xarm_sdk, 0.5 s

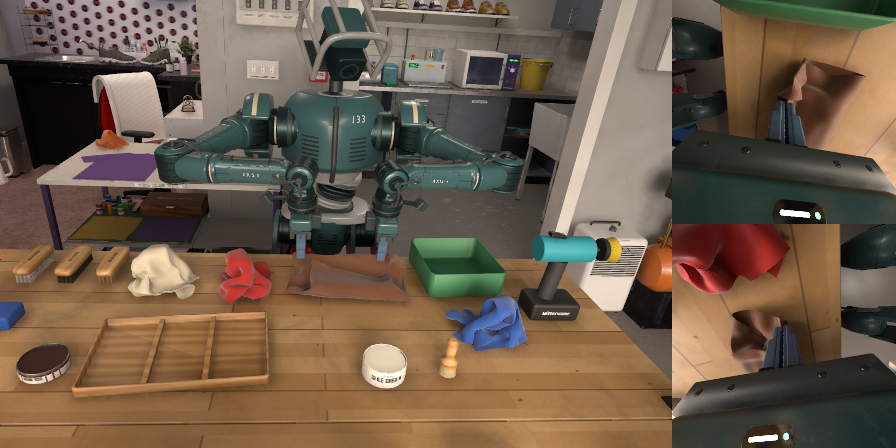R 380 -77 69, -10 0 -99, -99 1 10, 2. L 379 115 68, -11 0 -99, 99 -1 -11, 2. Base. Camera 1350 -55 604, -90 5 -43, 3 100 6
right.set_servo_cartesian([379.9, -77.4, 68.6, 174.0, -0.2, -90.6])
right.set_gripper_position(15)
left.set_servo_cartesian([378.9, 115.4, 68.4, -173.6, -0.1, 89.5])
left.set_gripper_position(14)
base.move(0.0, 0.0, 0.0)

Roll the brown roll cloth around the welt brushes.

right.set_servo_cartesian([405.1, -77.6, 79.3, 169.0, -0.4, -90.5])
right.set_gripper_position(0)
left.set_servo_cartesian([404.2, 115.8, 77.8, -168.7, -0.2, 89.5])
left.set_gripper_position(0)
base.move(0.0, -0.2, 0.0)
